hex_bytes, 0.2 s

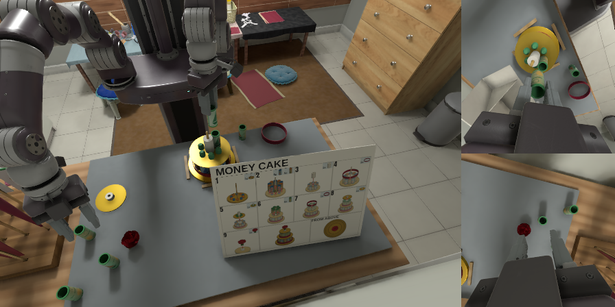R -354 499 165, 9 95 -31, -81 -11 -57, 44. L -76 448 501, 0 100 -9, 49 8 87, 26. Base. Camera 725, -2 81 59, 100 3 0

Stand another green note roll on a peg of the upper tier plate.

820AB3A837A38A8AC489590B7DF8DC79E846B1DBE0800800800
